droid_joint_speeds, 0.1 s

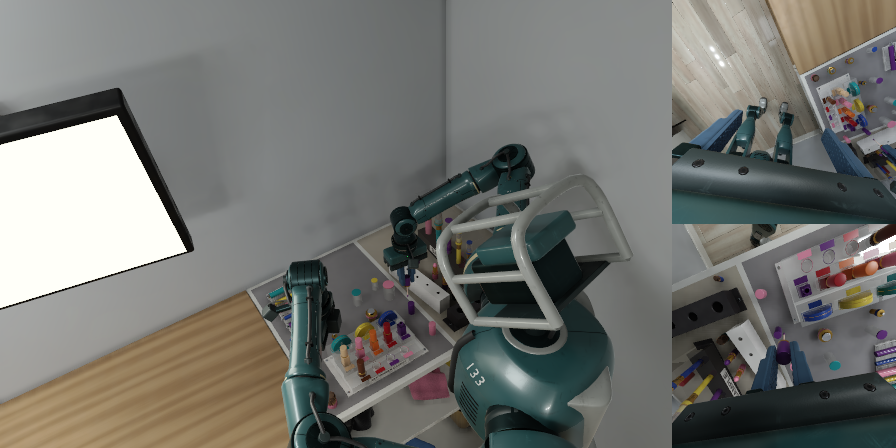R joints 30 107 -51 120 93 -65 -105, 291 -464 174, 1 0 -100, 84 55 1, 18. L joints 109 7 -85 84 108 -99 80, 415 -38 385, 0 0 -100, 0 -100 0, 110. Torso joints 461. Base. Camera 156 614 1253, 22 -75 -62, -98 -18 -13

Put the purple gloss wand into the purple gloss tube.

[-0.05, -0.33, 0.29, 0.30, -0.28, -0.34, -1.36, 0.87, 0.00, 0.00, 0.00, -0.01, 0.00, 0.00, 0.00, 0.00, 0.000, 0.000, 0.000, 0.00]
